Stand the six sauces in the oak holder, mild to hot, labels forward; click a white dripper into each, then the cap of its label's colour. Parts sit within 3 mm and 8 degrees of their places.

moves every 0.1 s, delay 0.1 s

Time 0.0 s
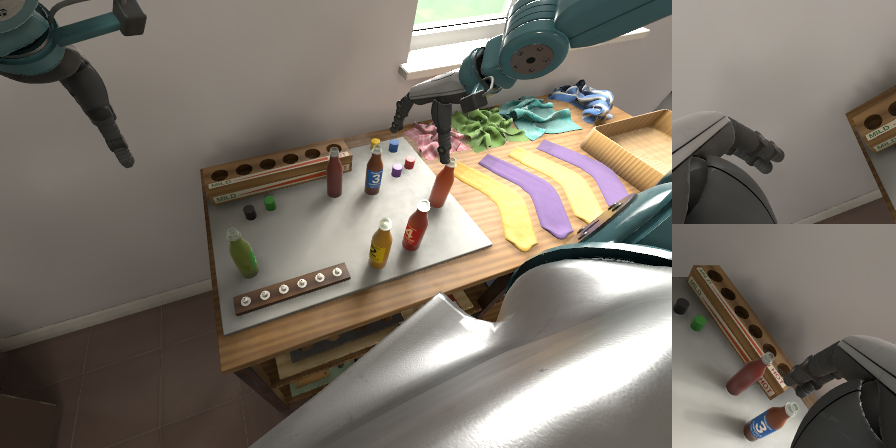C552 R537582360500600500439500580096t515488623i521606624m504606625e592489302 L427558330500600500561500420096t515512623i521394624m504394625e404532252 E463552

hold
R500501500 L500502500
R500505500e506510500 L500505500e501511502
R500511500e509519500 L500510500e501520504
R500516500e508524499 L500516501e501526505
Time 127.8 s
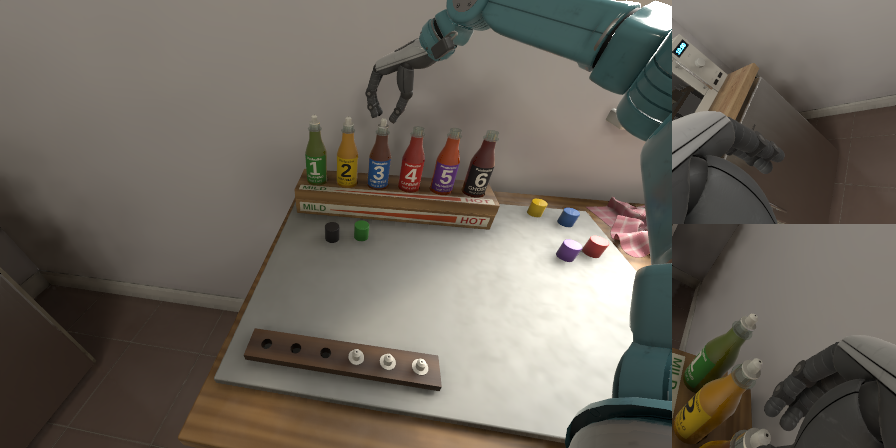C539 R524551399491599507423489563023t515528624i524566625m506566625e584519322 L379532225500600500558500419096t515512623i521394624m504394625e387535154 E464539

R496495476500489500500
R494507463499485500500
R493516453499481500500
R491520449500479500500
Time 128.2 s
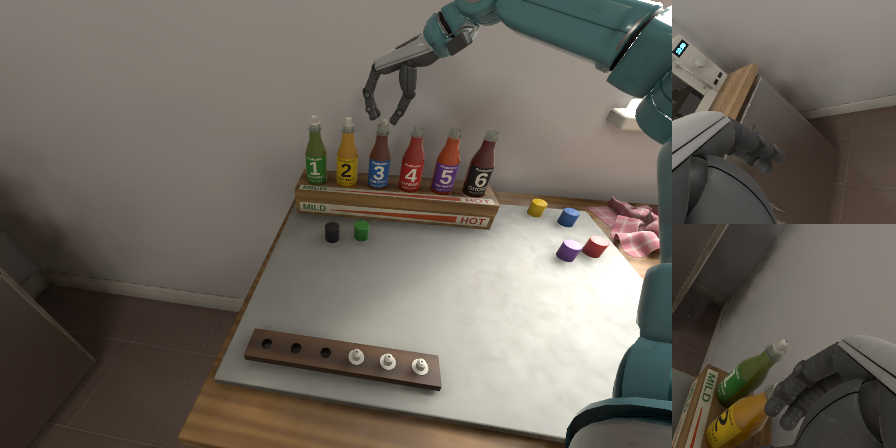C539 R522550387490599505413489549023t515528624i524566625m506566625e588520320 L379532225500600500558500419096t515512623i521394624m504394625e387535154 E464539

R491522447500477500500
R491523447499476500500
R491524447499475500500
R490525448499475500500
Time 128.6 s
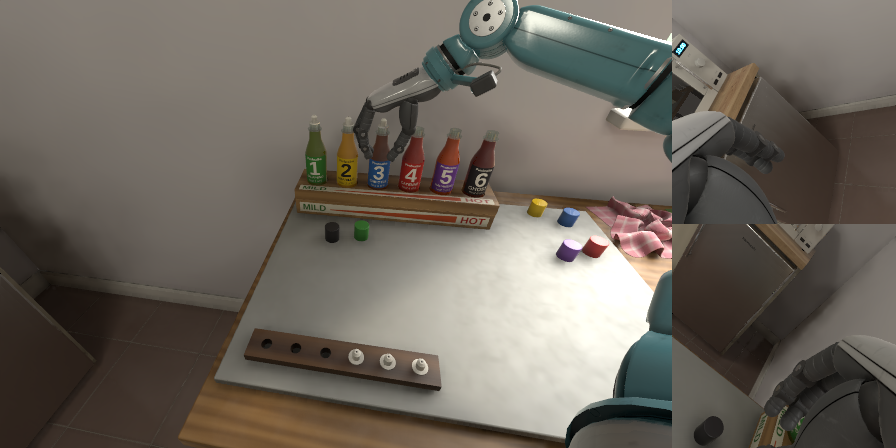C539 R518559365490599502402489518023t515528624i524566625m506566625e598527316 L378532225500600500558500419096t515512623i521394624m504394625e387535154 E464539

R491525448499474500500
R491526448499474500500
R491526448499475500500
R491526448499475500500
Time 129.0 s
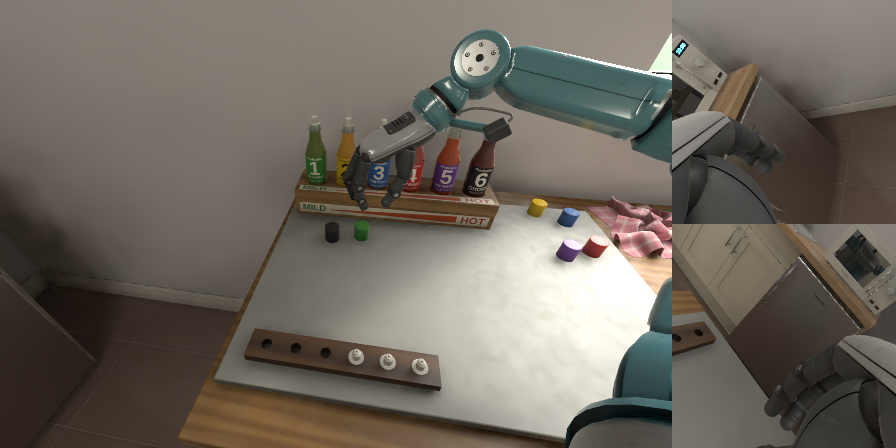C539 R515568346489599499402489486023t515528624i524566625m506566625e601533314 L379532225500600500558500419096t515512623i521394624m504394625e387535154 E464539

R491527449499475500500
R491527449499476500500
R491527450500477500500
R491528451500477500500
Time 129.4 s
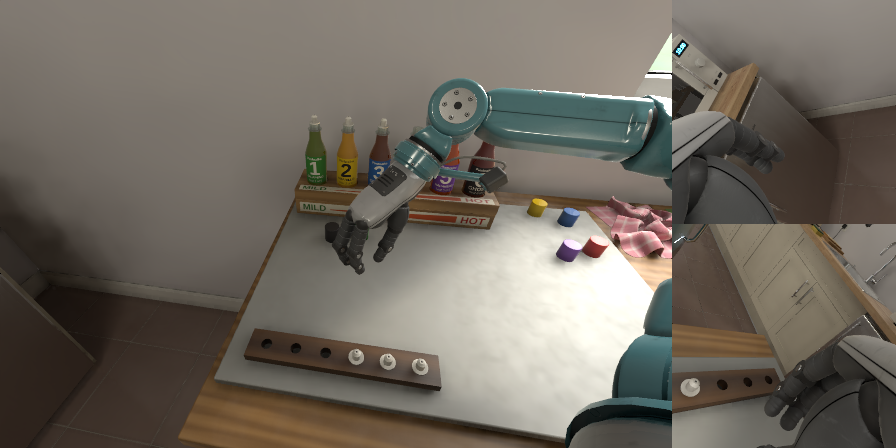C539 R511580322491599495415490449023t515528624i524566625m506566625e601534315 L379532225500600500558500419096t515512623i521394624m504394625e387535154 E464539

R491529454499479500500e484497513
R493528460499482500500e483500514
R495523473500487500500
R497516485500491501500
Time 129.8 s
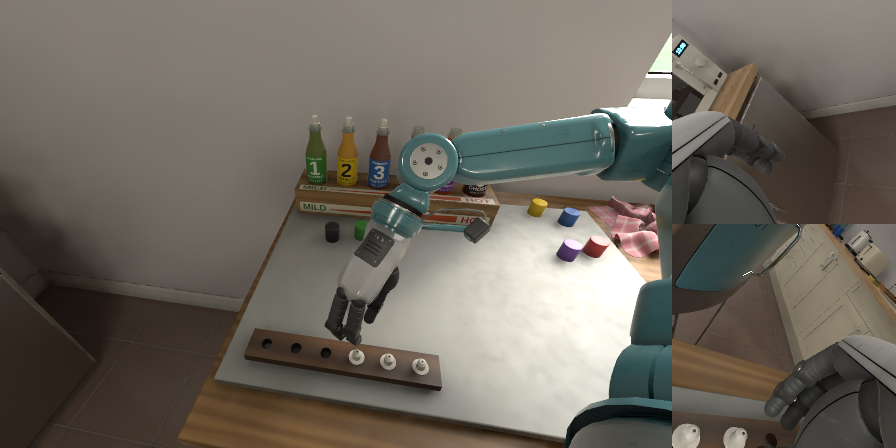C539 R508592304493599492433490427023t515528624i524566625m506566625e595533319 L379532225500600500558500419096t515512623i521394624m504394625e387535154 E464539

R499509494
hold
hold
hold
R500507501
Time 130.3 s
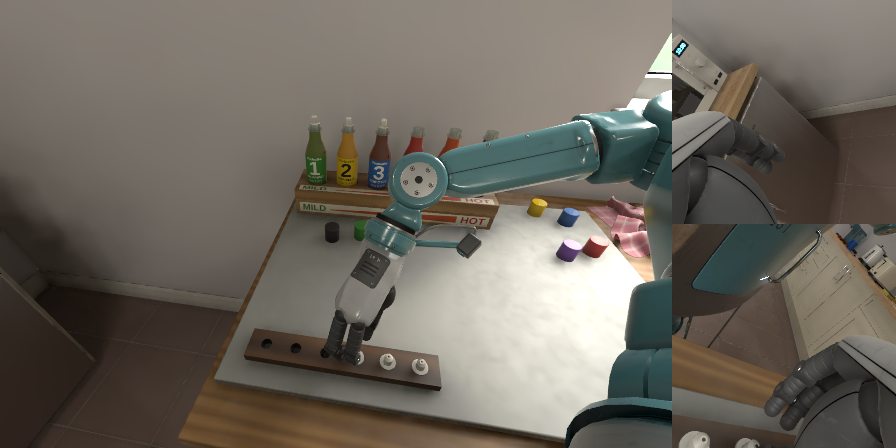C539 R507595301493599492437489423023t515528624i524566625m506566625e592533321 L379532225500600500558500419096t515512623i521394624m504394625e387535154 E464539

R501513502500500499500
R501517501
R500516500
R500510500
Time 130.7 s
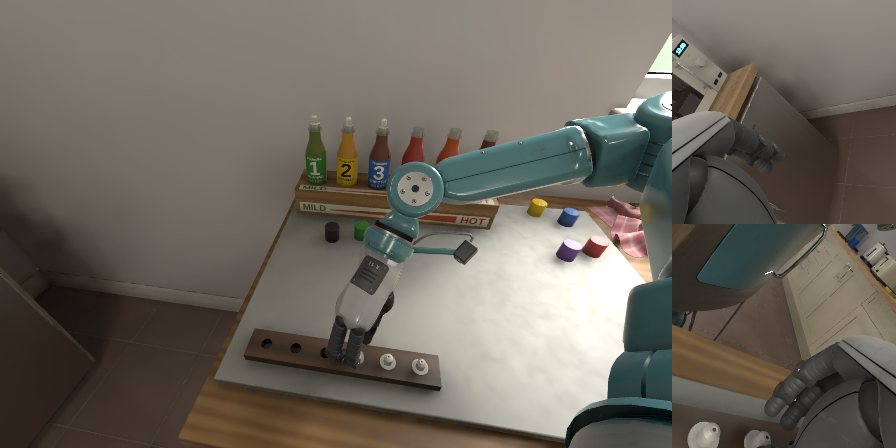C539 R508599302494599492437490423023t515528624i524566625m506566625e591534322 L379532225500600500558500419096t515512623i521394624m504394625e387535154 E464539

hold
hold
Rt500505500i499495500m501495500
hold
Rt500505500i500495500m500495500
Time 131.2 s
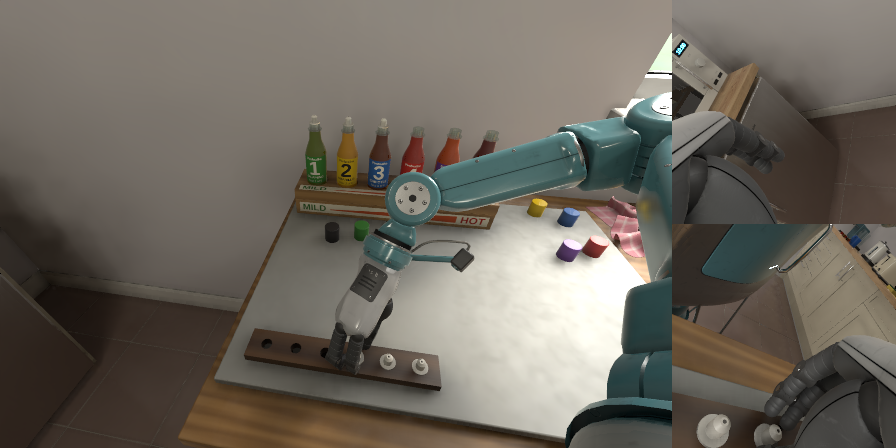C539 R508602302494599492437490423022t515528624i524565625m506566625e590534323 L379532225500600500558500419096t515512623i521394624m504394625e387535154 E464539

Rt500504500i500495500m500495500
Rt500504500i500495500m500495500
Rt500504500i500495500m500495500
Rt500504500i500494500m500494500
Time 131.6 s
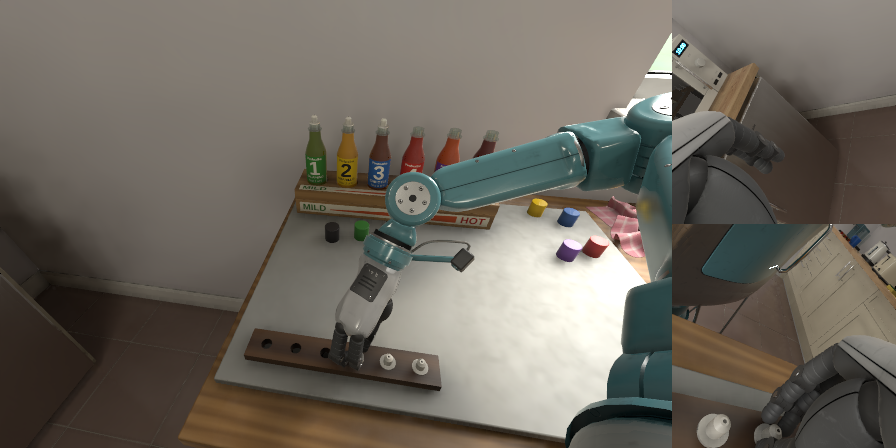C539 R508602302494599492437490423010t515534624i524559626m507559626e590534323 L379532225500600500558500419096t515512623i521394624m504394625e387535154 E464539

Rt500499500i500494500m500499500
Rt500501499i500497499m500498499
R500501500t500506498i499499499m500497498
Rt501511497i499499499m499495498
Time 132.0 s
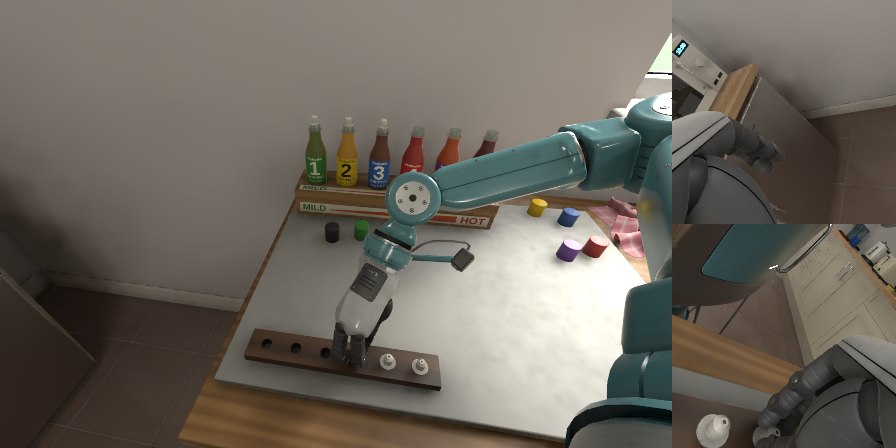C539 R508602302494599492437490423006t515534625i524554626m507557626e590534323 L379532225500600500558500419096t515512623i521394624m504394625e387535154 E464539

Rt501510497m499496498
Rt500508498i499497499
Rm500496498
Ri499496498
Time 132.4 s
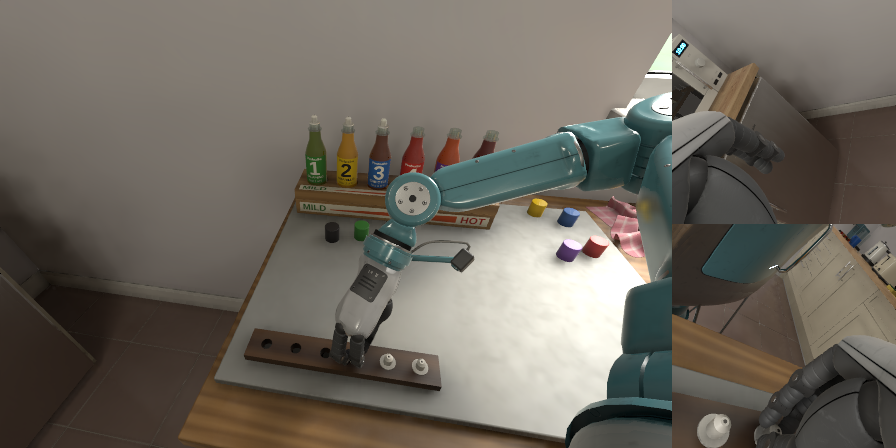C539 R508602302494599492437490423004t516537624i524555626m506556626e590534323 L379532225500600500558500419096t515512623i521394624m504394625e387535154 E464539

hold
hold
R500493500
R501486501
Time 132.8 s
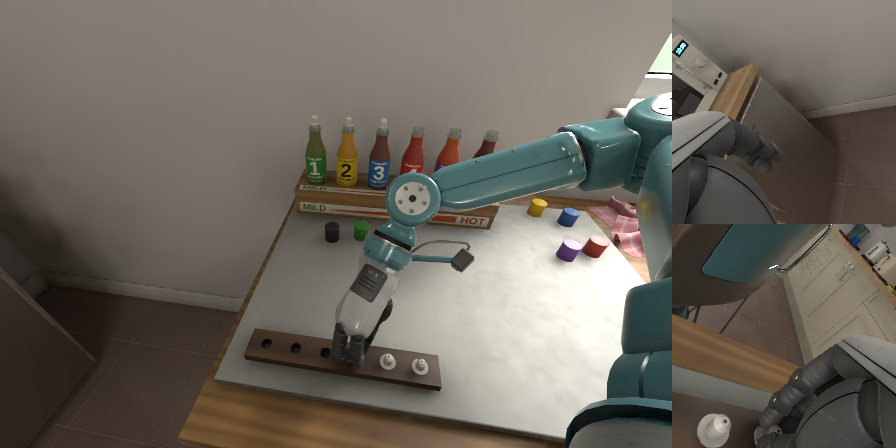C539 R508602302494599492437490423004t516536624i524555625m506556625e590534323 L379532225500600500558500419096t515512623i521394624m504394625e387535154 E464539

R503479509500505500500
R507474519500511500500
R511471531500516500500
R515471539500519500500
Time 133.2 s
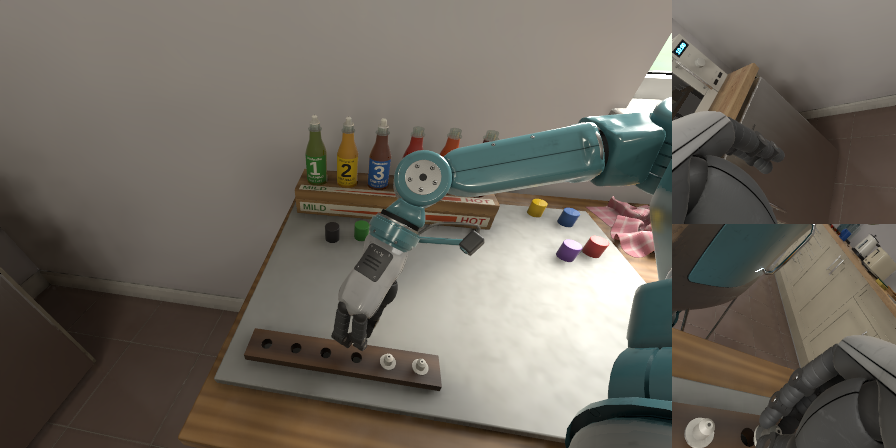C539 R509594306493599492431490428004t516536624i524554625m506556625e595534319 L379533225500600500558500419096t515512623i521394624m504394625e387535154 E464539

R516472544500521500500t500508497
R517472546500521500500t500509497m500495498
R517473547500522500500t500510497i499496499
R517474546500523500500
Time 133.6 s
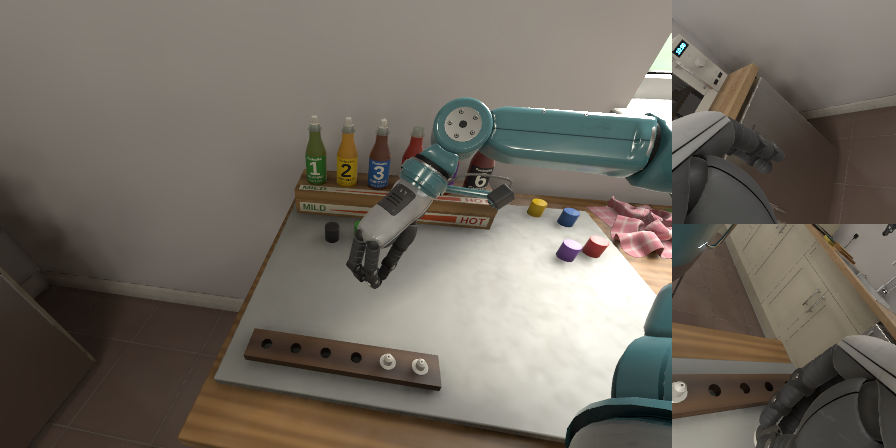C539 R514583321491599494415489448004t516536624i524555625m506556625e604538313 L378532225500600500558500419096t515512623i521394624m504394625e387535154 E464539

R517475546500523499500
R517475547501523499500
R517475547501523499500
R518475547501524500500
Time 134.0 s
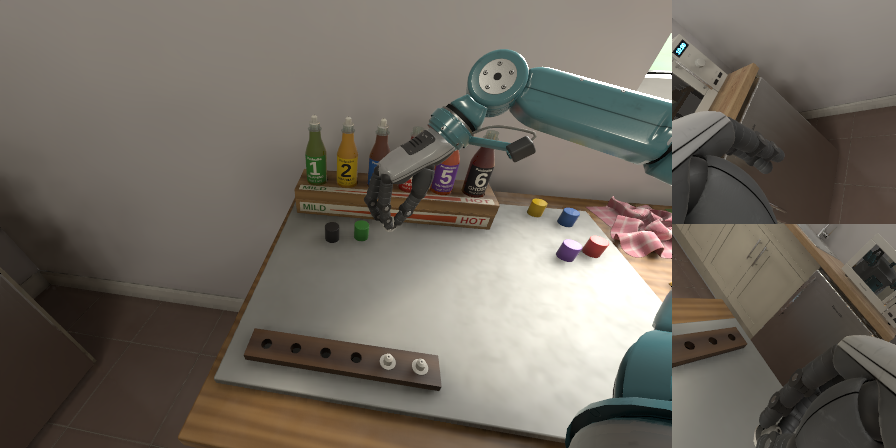C539 R522572340490599497403490478004t516537624i524555626m507556626e606539310 L378532225500600500558500419096t515512623i521394624m504394625e387535154 E464539

R518475547501524500500
R517476547501523500500
R516476548501523499500
R517476548500523499500
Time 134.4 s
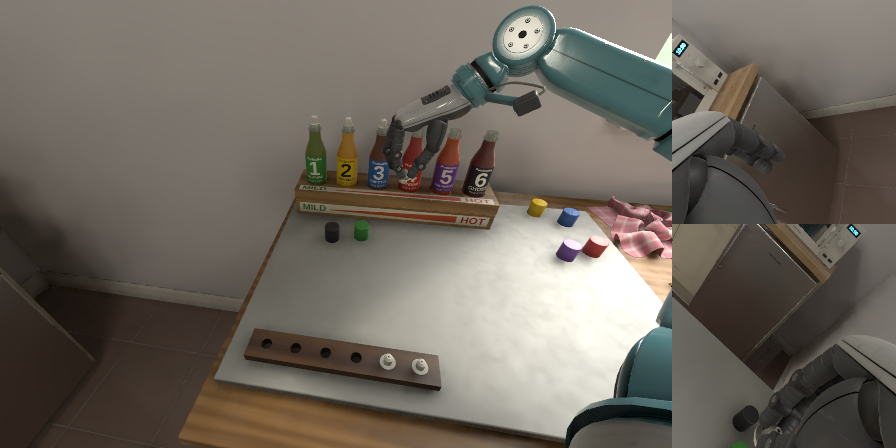C539 R530561363490599501402490516004t516537624i524555626m507556626e605535311 L379532225500600500558500419096t515512623i521394624m504394625e387535154 E464539

R517477548500522500500e486484510
R517479548501521500500
R516484546501519499500
R514487541501517499500
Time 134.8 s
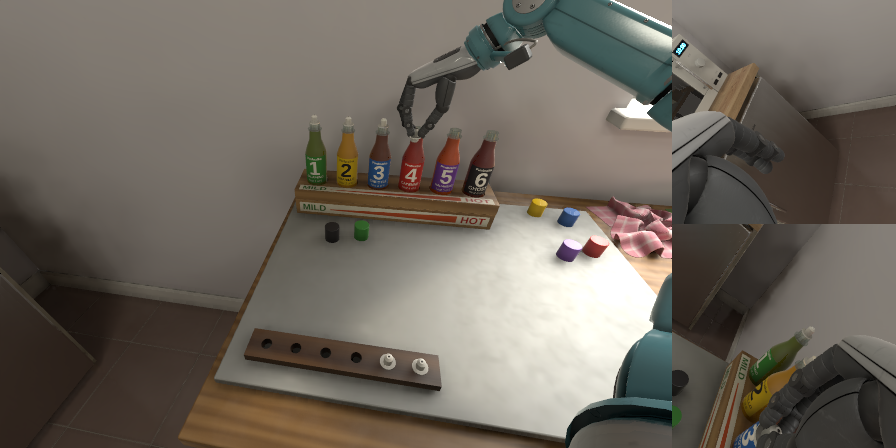C539 R536552380490599503410490543004t516537624i524555626m507556626e599528315 L379532225500600500558500419096t515512623i521394624m504394625e387535154 E464539

R510495529501513499500
R506502517501508499500
R502504508501504500500t499508498
Rt498506498i499497499m500496498
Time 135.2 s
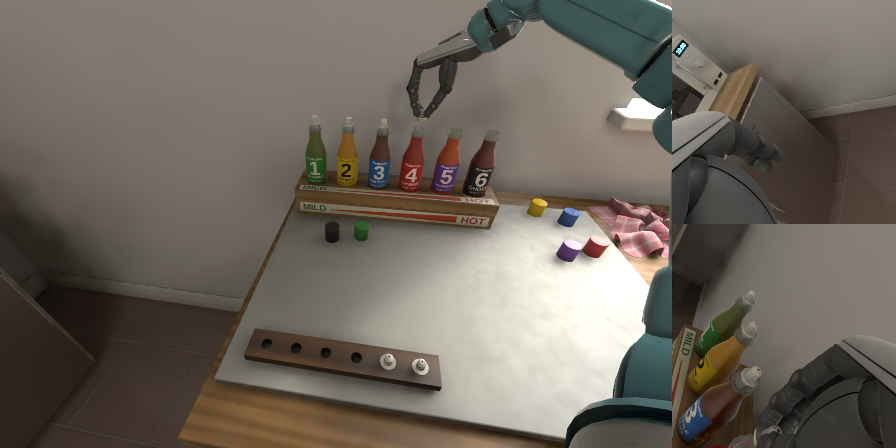C539 R542548396492600506422490562004t516537624i524555626m507556626e594523318 L379532225500600500558500419096t515512623i521394624m504394625e387535154 E464539

hold
Rt499507498
hold
R500502499
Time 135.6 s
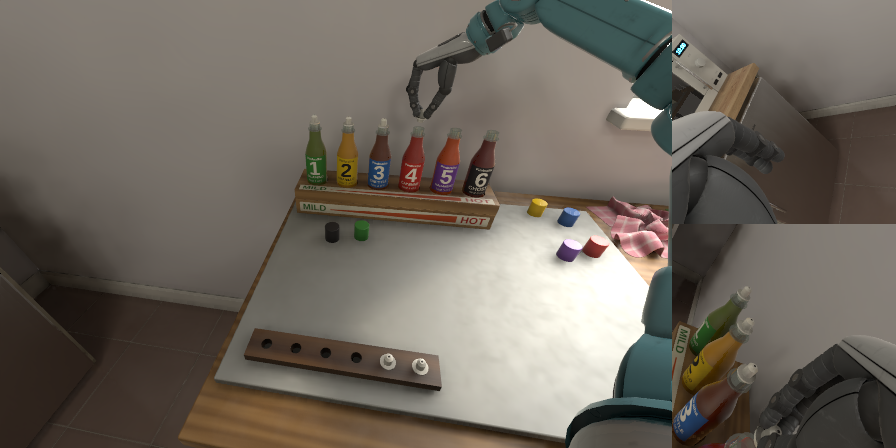C539 R542549396492599506423490563004t515536624i523555625m507556626e594523318 L379532225500600500558500419096t515512623i521394624m504394625e387535154 E464539

R499505498
R499508498
R499508499
R500508500
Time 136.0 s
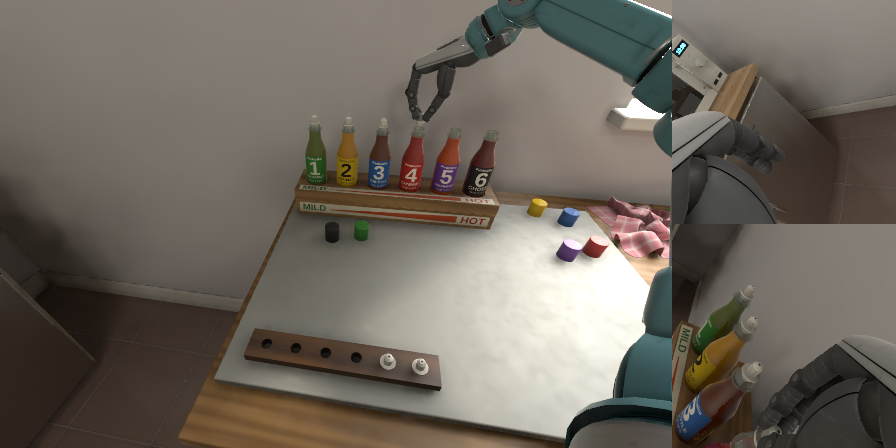C539 R542550396492599506423490563004t515536624i523555625m507557626e595524318 L379532225500600500558500419096t515512623i521394624m504394625e387535154 E464539

R500508500
R500507500
hold
hold
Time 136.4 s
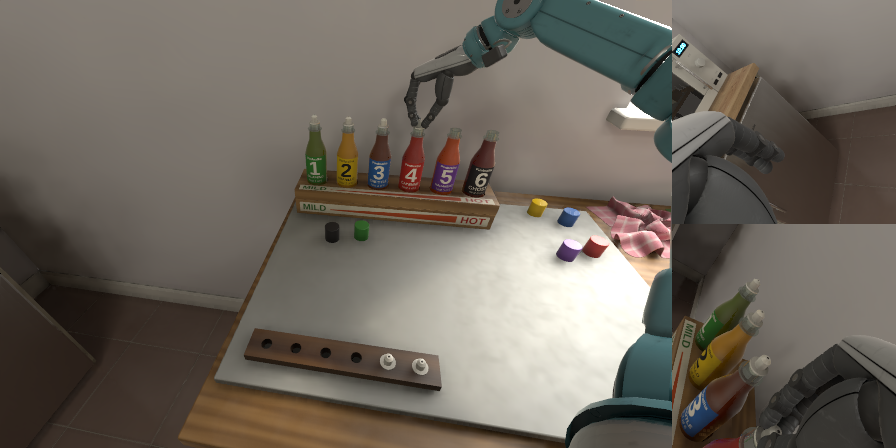C539 R542553396492599506423490563004t515536624i523555625m507557626e595526317 L379532225500600500558500419096t515512623i521394624m504394625e387535154 E464539

R500504500t500509497m499495498
R500508500i500496499
R501512500t501510497m499494498
R501516500i499496498
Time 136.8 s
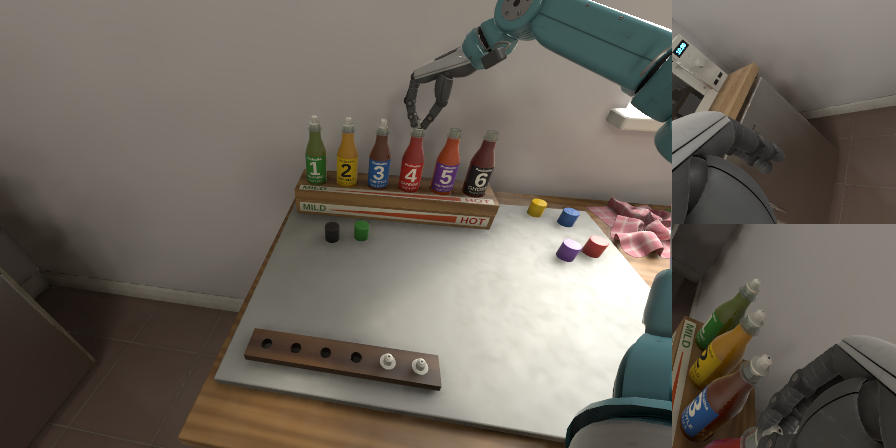C539 R541554396492599507423489563004t514537624i523554625m506557625e596526318 L379532225500600500558500419096t515512623i521394624m504394625e387535154 E464539

R501519501
R501520501m500494498
hold
hold
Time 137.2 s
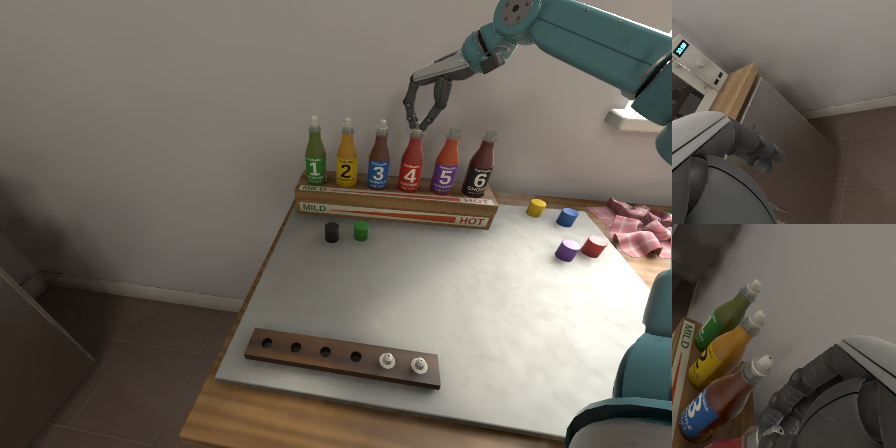C539 R541554396491599508423488563003t514537624i524554625m506557625e596527318 L378533225500600500558500419096t515512623i521394624m504394625e386535155 E464539

R502514502
R502508501
R501502501
R501497501
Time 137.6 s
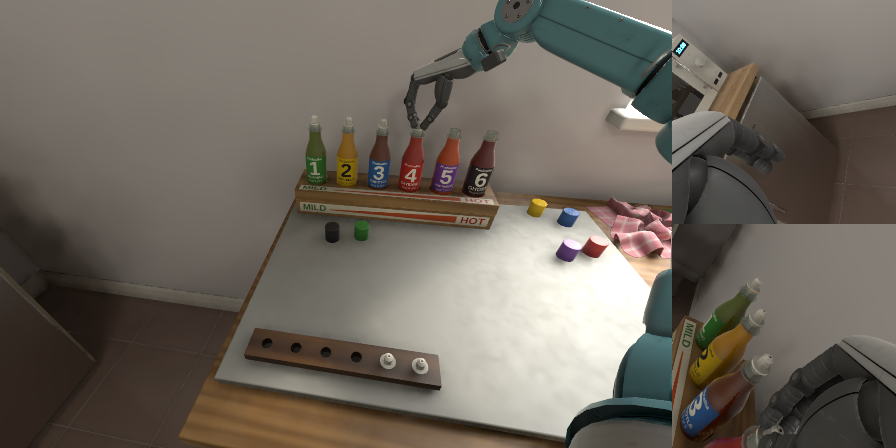C539 R542554396492599507423489563003t515537624i523554625m506557625e596526317 L379533225500600500558500419096t515512623i521394624m504394625e387535154 E464539

R500495500
R499494500t501508498m500495498
Rt501509497m500494497
R500497500t501510497
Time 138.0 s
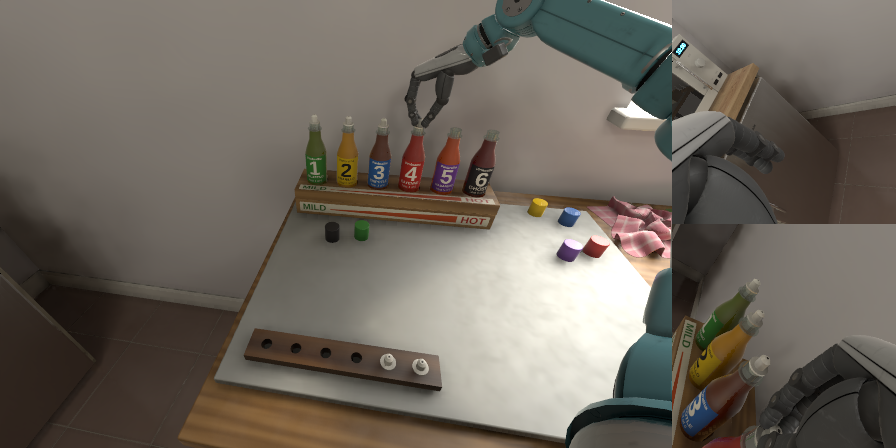C539 R542553396492600506423490563004t515537624i523554625m506557626e595525317 L379532225500600500558500419096t515512623i521394624m504394625e386535154 E464539

hold
hold
hold
R500501500500495500500
R500504500500490500500t500507498i500497499m499495498
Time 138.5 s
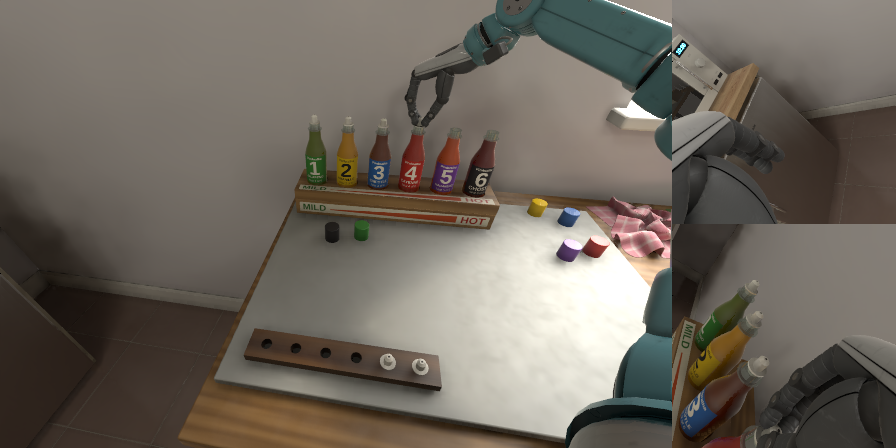C539 R542552396492599506423490563004t515537624i523554625m507557626e595525317 L379532225500600500558500419096t515512623i521394624m504394625e387535154 E464539

R500503500500492500500t500502499i500499499m500498499
Rt500499500i500501500m500501500
Rt500499500i499502500m500502500
Rt500498500i499502500m500502500
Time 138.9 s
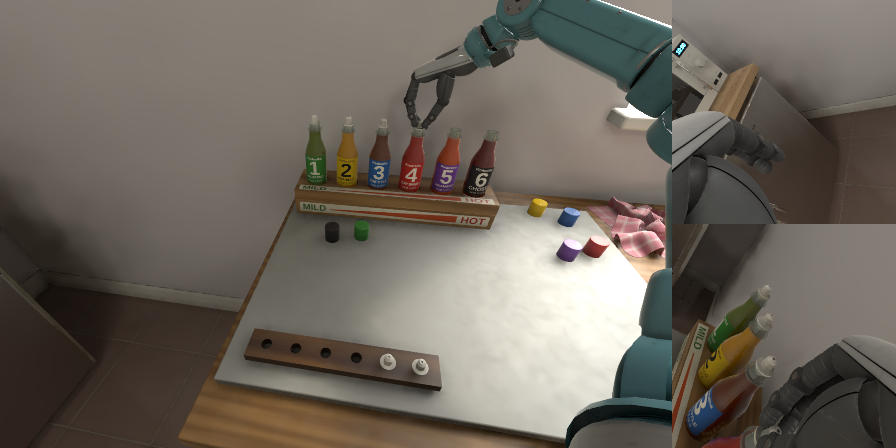C539 R542554396491599505417490555006t516535624i524555625m507557626e594525318 L379532225500600500558500419096t515512623i521394624m504394625e387535154 E464539

Rt500498500i500502500m500502500
Rt500494500i500506500m500506500
R500501500i500508500
hold
Ri500503501
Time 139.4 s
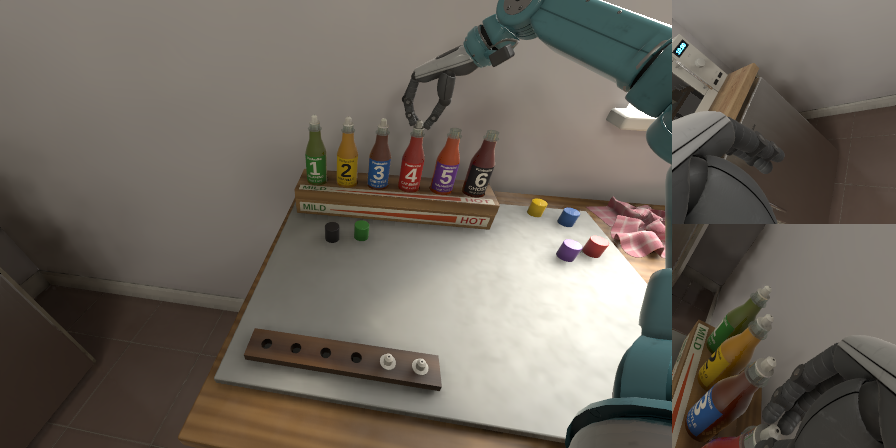C539 R542553396491599506417490555016t515531624i523561625m506563626e594525318 L379532225500600500558500419096t515512623i521394624m504394625e387535154 E464539

R500499500t500498500i500502501m500502500
R500493500
R500487499
R499484496500497500500
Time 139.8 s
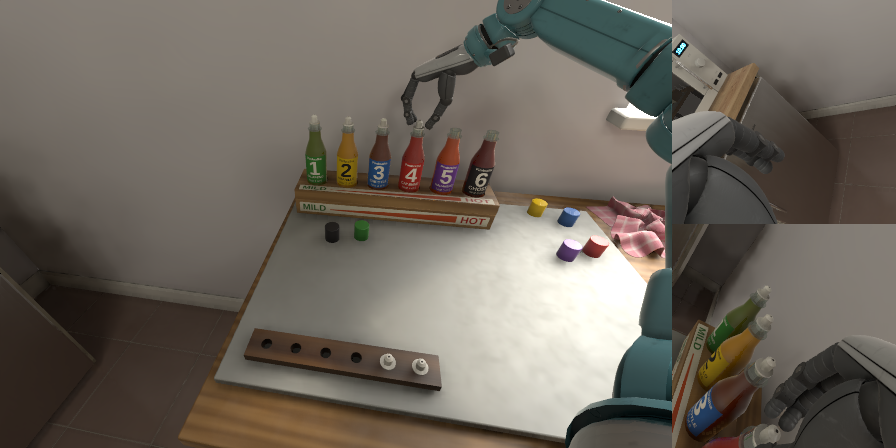C539 R542552396491599505417490555022t515528624i523565626m506566626e593525318 L379532225500600500558500419096t515512623i521394624m504394625e387535154 E464539

R497486490500494500500
R494495477500490500500
R491506463500486500500
R489515454500482500500
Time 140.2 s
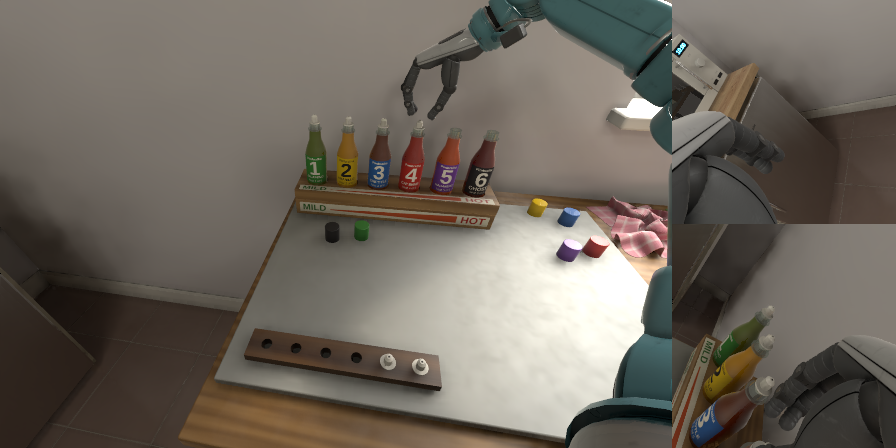C539 R540548391491599505413490549023t515528624i523565626m506566626e594524318 L379532225500600500558500419096t515512623i521394624m504394625e387535154 E464539

R488520449500480500500
R487523448499478500500
R488524448499477500500
R488525448499477500500
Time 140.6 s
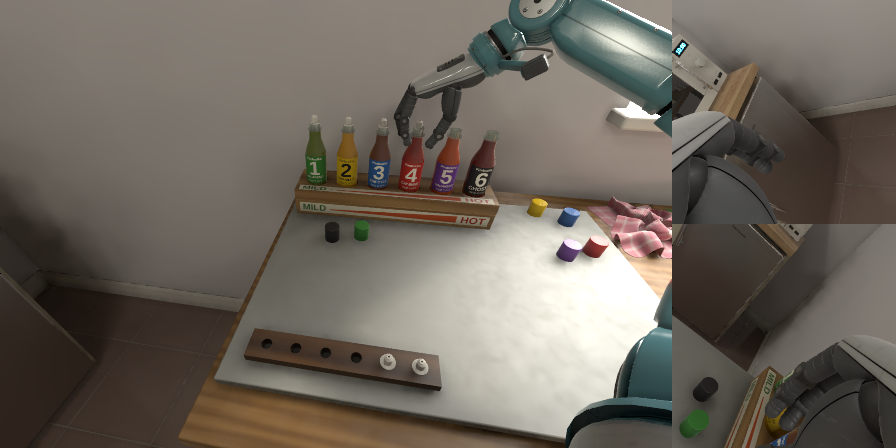C539 R535555371490599503403490523023t515528624i523565626m506566626e603532312 L379532225500600500558500419096t515512623i521394624m504394625e387535154 E464539

R487525449499477500500
R487526449499476500500
R487526449499476500500
R488527449499476500500
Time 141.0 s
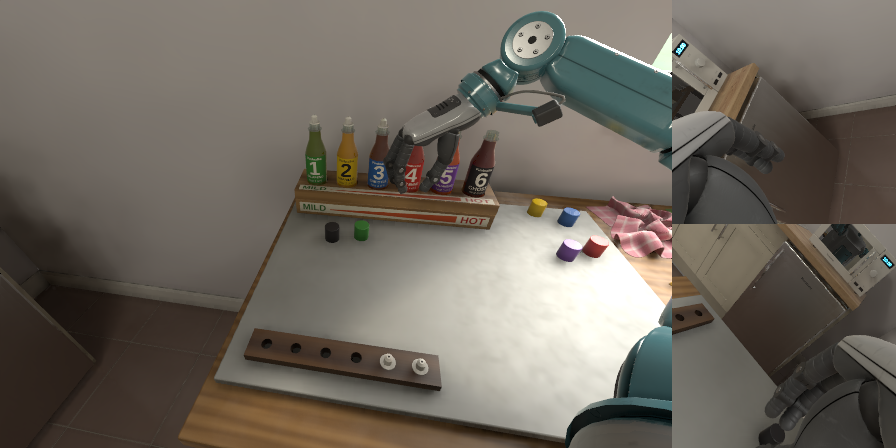C539 R530565349490600500401490490023t515528624i523565626m506566626e608540309 L379532225500600500558500419096t515512623i521394624m504394625e387535154 E464539

R488526449499476500500
R487527449499476500500
R487527450499477500500
R488528451499478501500
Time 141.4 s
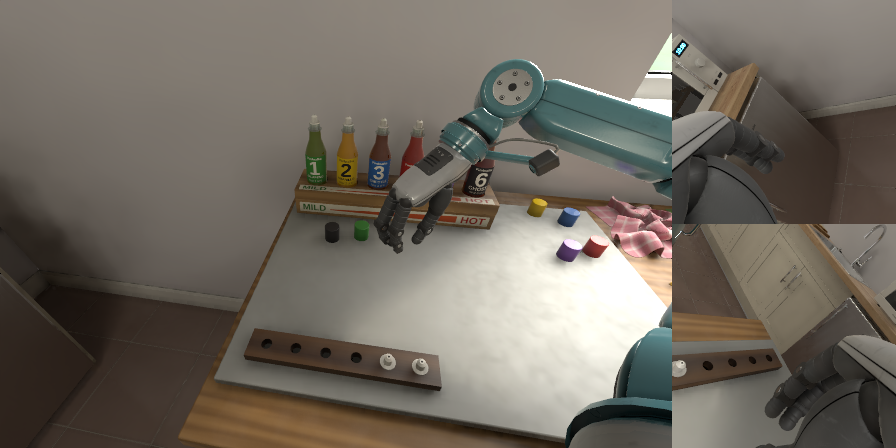C539 R525576328492600496410491457023t515528624i523565626m506566626e609543307 L379532225500600500558500419096t515512623i521394624m504394625e387535154 E464539

R488528452499479501500
R489529455499481500500
R490528461500483500500
R494523473500487500500e489493510
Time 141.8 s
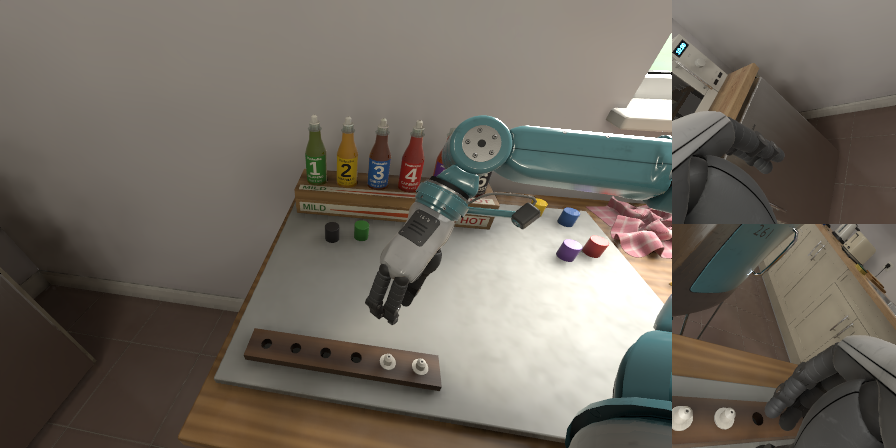C539 R520588308493600493427490432023t515528624i523565626m506566626e607541310 L379532225500600500558500419096t515512623i521394624m504394625e387535154 E464539

R497516486500492500500e492498508 Le498502502
R499509495
R499503499500499501500
hold
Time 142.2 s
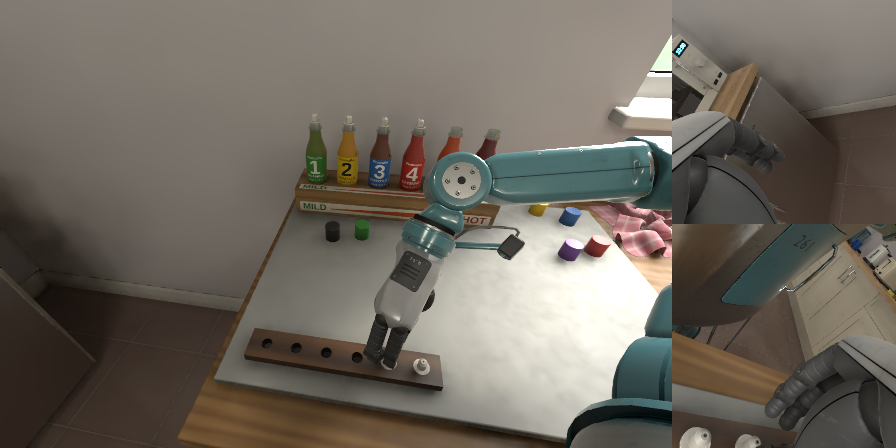C539 R519594300494600493436491423023t515528624i523566626m506566626e603538313 L379532225500600500558500419096t515512623i521394624m504394625e386535154 E464539

hold
hold
R501506500499500499500
R501513500
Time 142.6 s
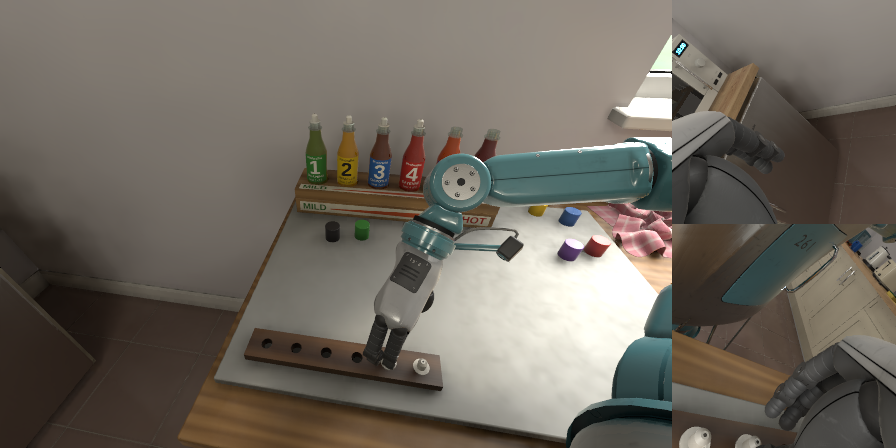C539 R519595300493599492437490423023t515528624i523566626m506566626e603539313 L379532225500600500558500419096t515512623i521394624m504394625e386535154 E464539

R501516500
R500515500
R500510500
hold
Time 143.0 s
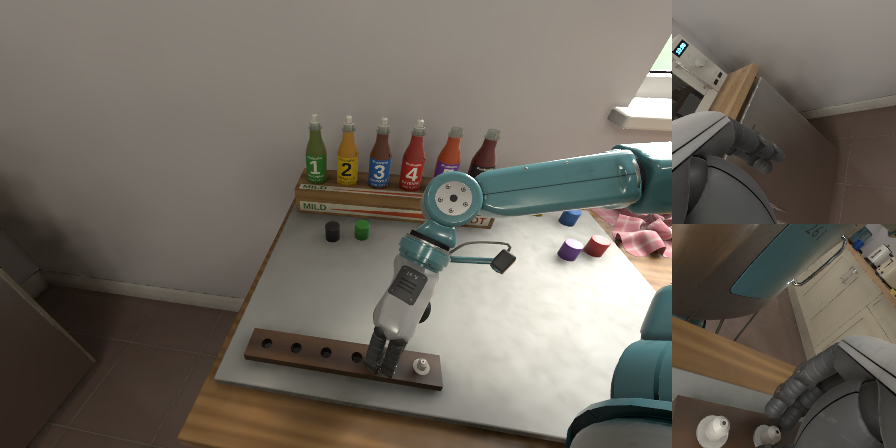C539 R519601300494599492437490423023t515528624i523566626m506566626e602539314 L379532225500600500558500419096t515512623i521394624m504394625e386535154 E464539

Rt500503500i501495499m500496499
Rt499505500i501493499m500494499
hold
Rt499505500i500495500m500495500
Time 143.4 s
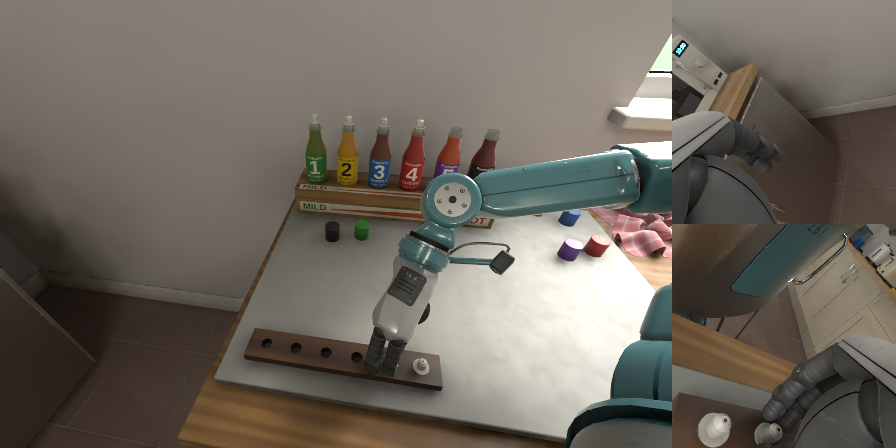C539 R519601300494600492437490423016t516530625i524561625m506562625e602539314 L379532225500600500558500419096t515512623i521394624m504394625e386535154 E464539

Rt500505500i500496500m500496500
Rt500505500i500496500m500496500
Rt500506500i500495500m500495500
Rt500506499i499495500m500495500
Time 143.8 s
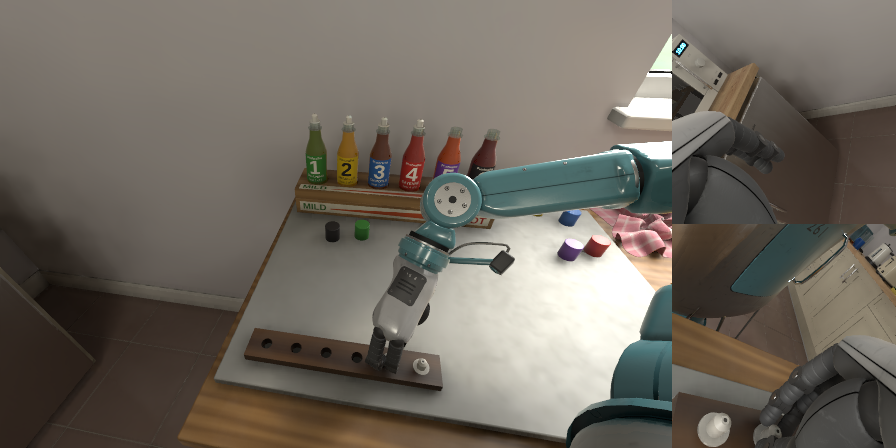C539 R519601300494600492437490423008t515534625i524556625m506558625e602539314 L379532225500600500558500419096t515512623i521394624m504394625e386535154 E464539

Rt500502499m500501500
Rt500506498i499499499m500498499
Rt501510497i499498498m500497498
Rt501513496i499496498m499494497
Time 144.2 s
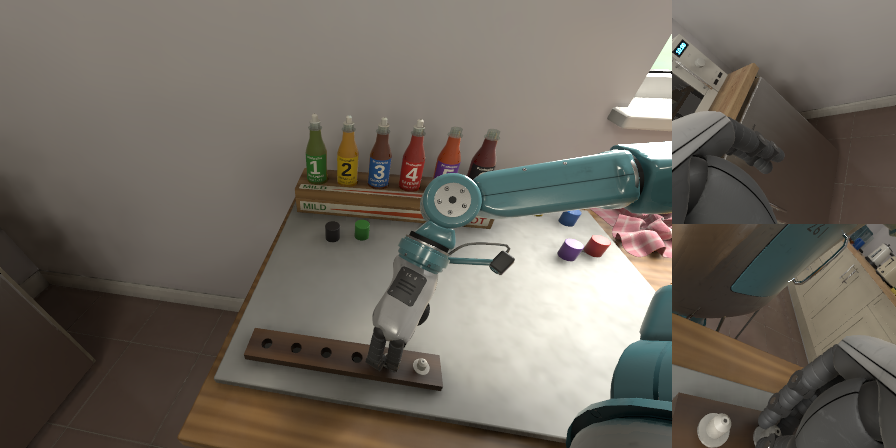C539 R519601300494600492437490423005t515535625i524554626m507557626e602539314 L379532225500600500558500419096t515512623i521394624m504394625e386535154 E464539

hold
hold
R500494499t501510497i498495498m500495498
R501486501500501501500
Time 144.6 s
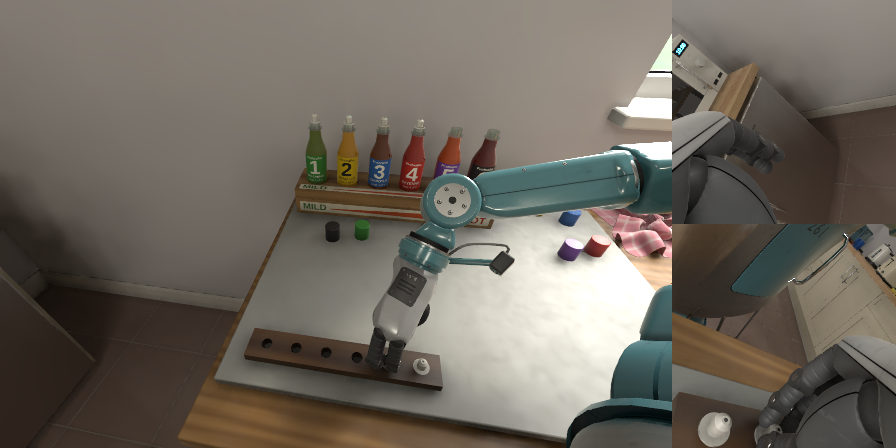C539 R519601300494600492437490423003t515537624i524555625m506556625e602539314 L379532225500600500558500419096t515512623i521394624m504394625e386535154 E464539

R504478509500506501500
R508474519500511500500
R514472531500516500500e517514482
R518471540500519500500e516514482
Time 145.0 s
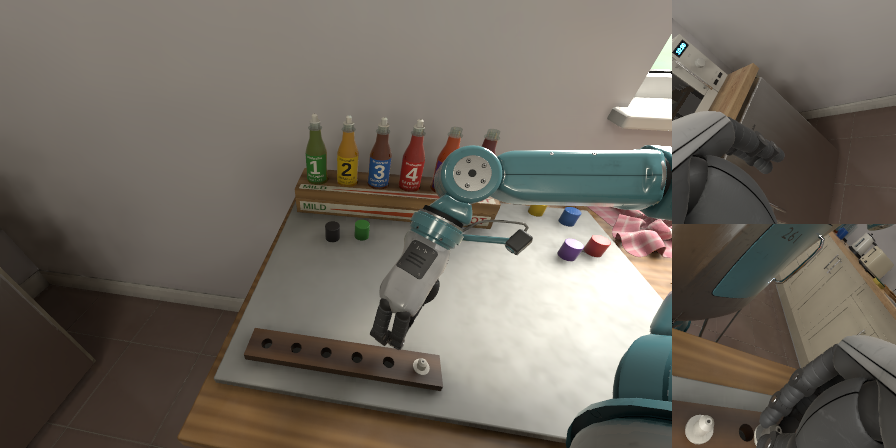C539 R521592305493599493429490430003t515537624i523555625m506556625e607542310 L379532225500600500558500419096t515512623i521394624m504394625e386535154 E464539

R520471544500520500500
R520473545500521499500
R520474547500522499500
R521474547500523499500
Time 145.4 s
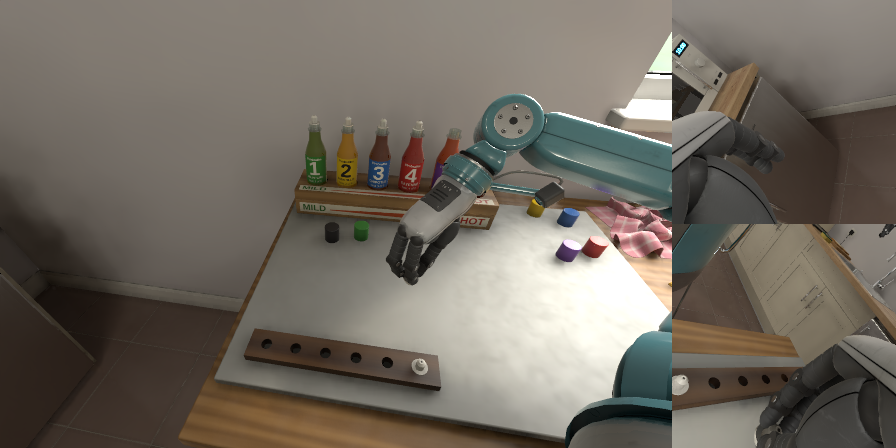C539 R529581324491599495412490454003t515537624i523555625m506556625e612548304 L378533225500600500558500419096t515512623i521394624m504394625e387535154 E464539

R521474546500523500500
R520475546500523500500
R520475547501524499500t500510497i499494498
R520475547501524499500
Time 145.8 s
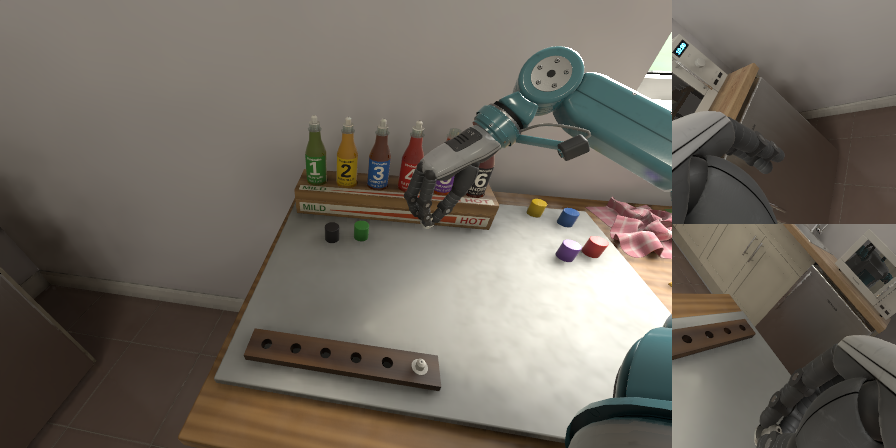C539 R538570344489599497402489486003t515537624i523555625m506556625e612549303 L378533225500600500558500419096t515512623i521394624m504394625e387535154 E464539

R520475547501524500500
R520476547501523500500
R520477547501523499500
R520477548501522499500
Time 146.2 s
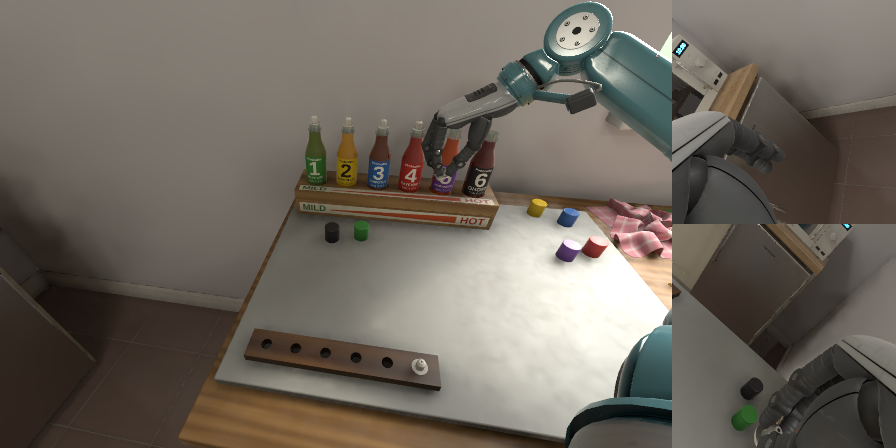C539 R545561361489599501402489516003t515537624i524554625m506556625e610544306 L378533225500600500558500419096t515512623i521394624m504394625e386535154 E464539

R520477548501522499500
R520479548501521499500e486478514
R519482546501519499500e483480514
R517488541501517500500
